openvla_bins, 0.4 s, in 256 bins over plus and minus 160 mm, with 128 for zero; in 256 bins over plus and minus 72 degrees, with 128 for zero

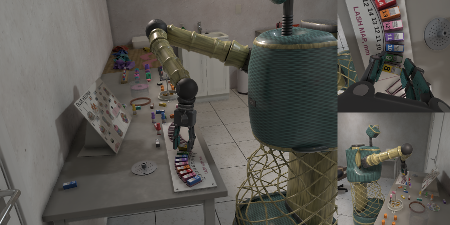R 60 133 1240, -5 98 22, -93 -13 35, 47. Base. Camera 1449, -9 -92 -38

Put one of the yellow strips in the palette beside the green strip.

128 132 129 128 128 128 97 128 128 128
